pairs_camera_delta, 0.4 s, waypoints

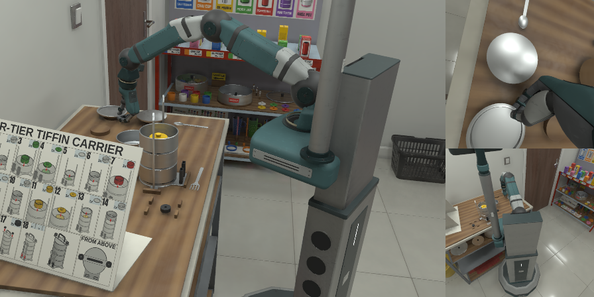R -375 -124 1736, -60 41 69, 48 87 -10, 0, tips 15 38 124, 20 52 125, 4 52 125. Base. Camera 1620, 6 -89 -45

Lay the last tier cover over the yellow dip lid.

position x=+1 y=-7 z=-5 rotation rx=-0.1 ry=-0.1 rz=+0.1 thumb thumb_x=+2 thumb_y=+14 thumb_z=-5 index index_x=-1 index_y=-9 index_z=-4 middle middle_x=+0 middle_y=-5 middle_z=-2 | base forward=+0 left=+0 turn_left=+0.0
